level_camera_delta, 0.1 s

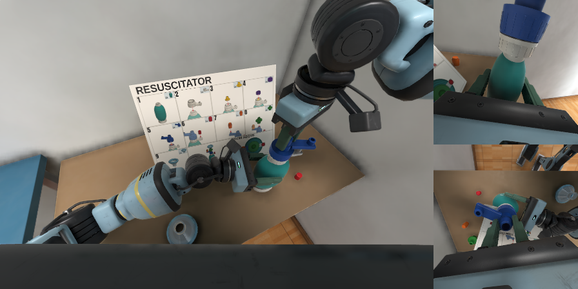R 155 285 222, 0 100 -1, -79 0 -61, 28. L 157 417 223, 98 17 12, 13 -1 -99, 63. Base. Camera 541, 0 81 59, 100 0 0

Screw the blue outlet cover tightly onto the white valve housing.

R500501501501553500487 L501501499500500500497 B500500500
